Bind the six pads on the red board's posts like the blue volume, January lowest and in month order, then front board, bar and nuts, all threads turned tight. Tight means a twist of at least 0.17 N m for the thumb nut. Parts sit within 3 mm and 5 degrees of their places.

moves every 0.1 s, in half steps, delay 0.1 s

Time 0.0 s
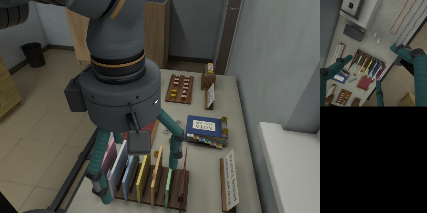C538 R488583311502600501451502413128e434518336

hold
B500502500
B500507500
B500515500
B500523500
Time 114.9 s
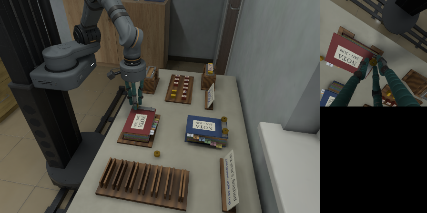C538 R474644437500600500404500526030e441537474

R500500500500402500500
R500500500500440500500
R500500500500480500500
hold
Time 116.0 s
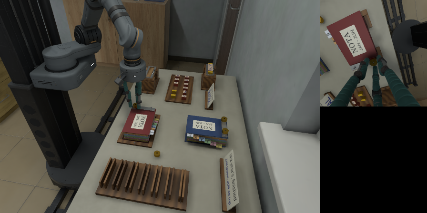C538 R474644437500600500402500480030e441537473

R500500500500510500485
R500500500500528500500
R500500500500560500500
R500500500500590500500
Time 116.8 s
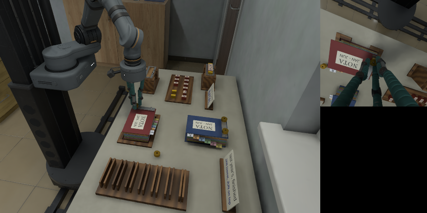C538 R474644437500600500433500574023e441537474

R500500500500606500500
R500500500500606500500e493514504
R499500501500606500500
R499500501499606499500
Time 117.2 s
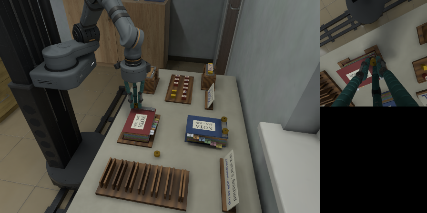C538 R474644437500600500497500600023e441538474

R500500500500606500500
R500500500500606500500
R500500500499606499500
R500500500500606500500
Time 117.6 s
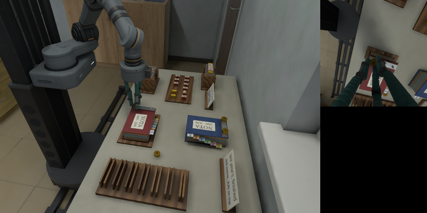C538 R474644437500600500570500571023e440539474

R500500500500606500490e496506504
R500500500499604499500
R500500500499606499500
R500500500499606499500
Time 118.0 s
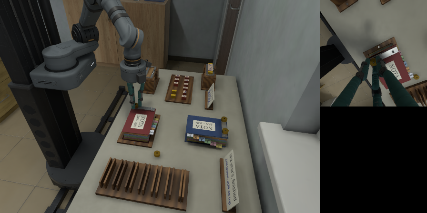C538 R474644437500600500599500488023e440540474

R501500501500606500500
R501500501500606500500
R501500501499606499500
R500500500499606499500e494510503
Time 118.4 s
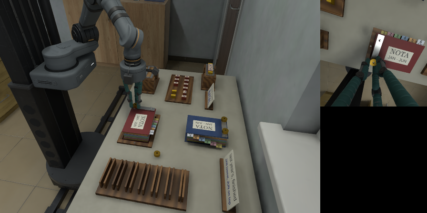C538 R474644437500600500560500420023e440540474

R501500499500606500500
R501500499500606500500
R501500499500606500500
R501500499500606500500
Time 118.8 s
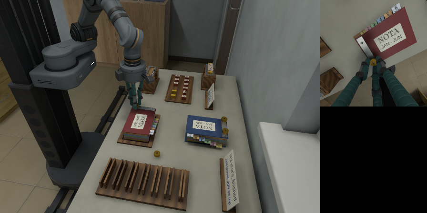C538 R474645437500600500484500401023e439541475

R500500500500606500500
R500500500500598500500
R500500500500562500500
hold
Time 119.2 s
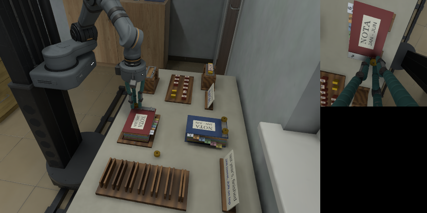C538 R474645437500600500428500430023e439541475

hold
hold
R499500499500490500510
R500500500500472500507
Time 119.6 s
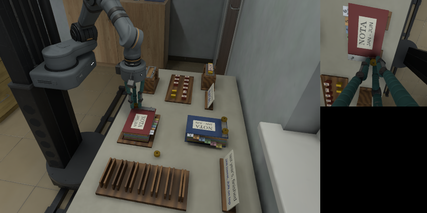C538 R474645437500600500428500431024e439541475

R500500500500438500500e497504503
R500500500500408500500
R500500500500394500500
R501500499500392500500
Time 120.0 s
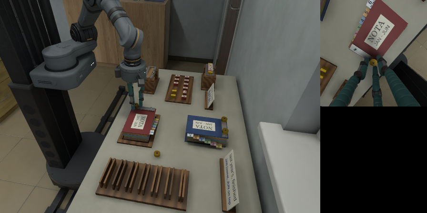C538 R474644437500600500481500402030e439541475

R500500500500392500500
R500498500500392500500
R500498500500392500500
R500500500500392500500e499500501
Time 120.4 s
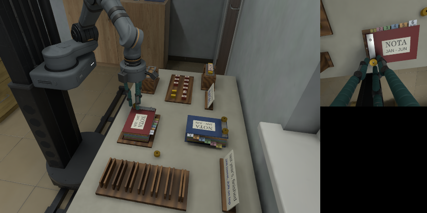C538 R474644437500600500559500420030e440540474

R500502500500394500500
R499500501500394500500
R500500500500392500500
R500500500500392500500
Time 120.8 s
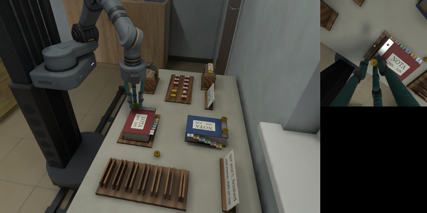C538 R474644437500600500599500488030e440539475

R500500500501392501500e500502500
R500500500501392501500
R500500500500392500500
R500500500500392500500
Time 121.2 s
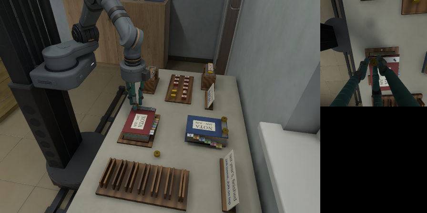C538 R474644437500600500582500557030e440540474

R500500500500392500500
R500500500500392500500
R500500500500392500500e500500500
R500500500500394500500
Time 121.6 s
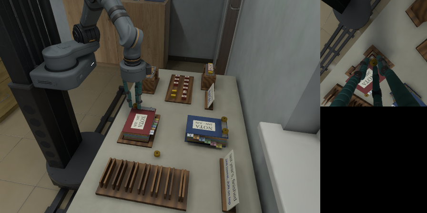C538 R474644437501600500504500600030e440538474

R500500500501394501500
R501500499500392503500
R501500499500392500500
R500498500500392500500e497500503
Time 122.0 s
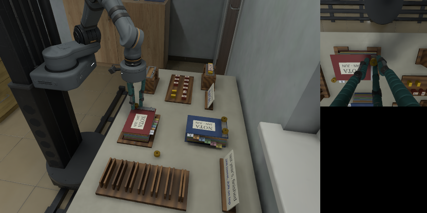C538 R474644437500600500430500571030e441538474

R497500500500392500500
R499500501500392500500
R501500499500392500500
R500500500500400500500
